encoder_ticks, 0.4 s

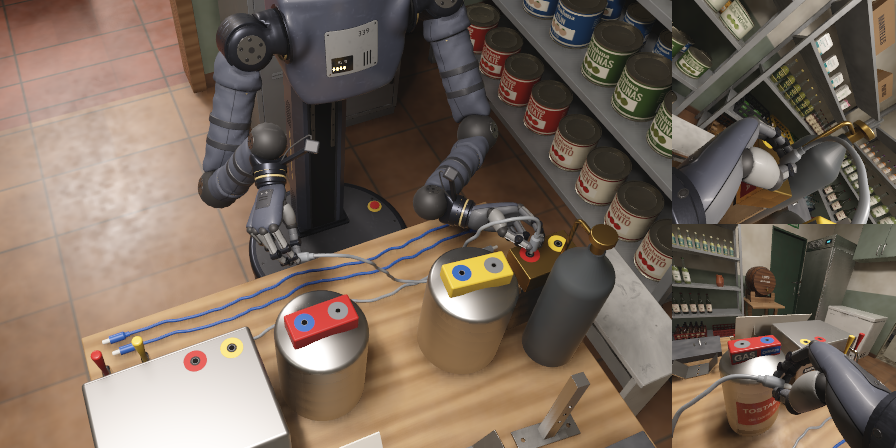R joints 21 23 -1 136 3 -97 60, 530 -290 1053, 57 21 -80, 67 -68 29, 9, tips 16 34 124, 26 58 125, 8 57 125, -10 43 55, -22 42 50. L joints 39 9 -51 88 -58 -95 165, 660 156 1032, 99 12 5, 12 -99 0, 11, tips 17 -33 124, 24 -60 125, 9 -60 125, -11 -43 56, -22 -42 51. Torso joints 686. Base. Camera 1265 -515 2165, -56 23 -80, 38 93 1
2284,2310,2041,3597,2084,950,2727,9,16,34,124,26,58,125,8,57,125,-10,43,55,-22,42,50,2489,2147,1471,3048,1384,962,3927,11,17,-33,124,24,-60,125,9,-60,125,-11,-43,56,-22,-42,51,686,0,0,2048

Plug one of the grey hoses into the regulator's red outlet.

2284,2309,2041,3597,2084,950,2727,0,21,64,111,21,41,117,5,44,118,-11,43,55,-22,42,50,2477,2150,1469,3040,1379,967,3942,0,22,-71,105,21,-45,119,5,-39,114,-11,-43,56,-22,-42,51,686,0,0,2048
